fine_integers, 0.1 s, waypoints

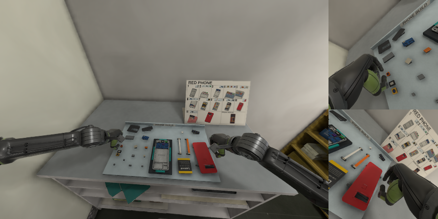R 425 -214 71, 1 1 -100, 99 14 1, 5, tips 17 33 106, 18 61 108, 6 44 75, -10 40 66, -21 39 60. L 453 280 34, 0 0 -100, -100 -1 0, 5, tips 17 -32 106, 18 -62 107, 6 -44 74, -10 -40 66, -22 -39 60. Base. Camera 108 7 557, 79 6 -61, 7 -100 0
42512,-21368,7104,20549,23731,143,480,1746,3272,10603,1805,6139,10776,629,4365,7452,-981,4012,6634,-2130,3874,5970,45261,28027,3441,22296,-22116,58,536,1733,-3232,10648,1791,-6175,10747,634,-4362,7424,-970,-4038,6603,-2163,-3929,5966,0,0,0

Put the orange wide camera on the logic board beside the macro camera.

42571,-21454,7038,20551,23732,146,493,1750,3264,10604,1797,6158,10784,596,4386,7428,-983,4014,6637,-2151,3873,5929,45500,27262,2151,22576,-21937,-31,593,1733,-3181,10677,1764,-6184,10740,628,-4319,7403,-1021,-4036,6589,-2149,-3937,5967,15,-14,-10
